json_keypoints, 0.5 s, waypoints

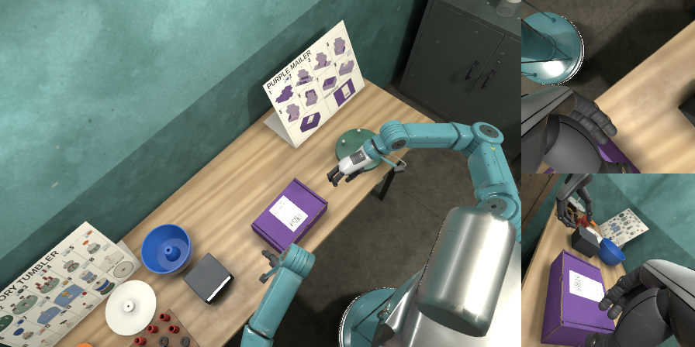R 478 -170 980, 13 22 -97, 50 83 25, 31, tips 15 24 124, 21 70 125, 4 70 126. L 495 168 962, 83 1 -56, 56 1 83, 36, tips 15 -22 124, 21 -72 125, 4 -72 126. Base. Camera 240 305 2067, 38 -27 -89, -74 -66 -11
{"right": {"points": [461.5, -196.2, 1096.1, 464.9, -191.2, 973.7, 490.4, -149.5, 986.5], "thumb": [15.2, 24.2, 124.2], "index": [21.3, 69.8, 125.3], "middle": [4.0, 69.7, 125.6]}, "left": {"points": [396.1, 167.1, 1029.5, 510.9, 168.2, 984.8, 479.5, 167.7, 938.8], "thumb": [14.7, -21.5, 124.5], "index": [21.3, -72.0, 125.1], "middle": [4.0, -72.5, 125.5]}, "base": [0.0, 0.0, 0.000]}

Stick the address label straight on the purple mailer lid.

{"done": true}
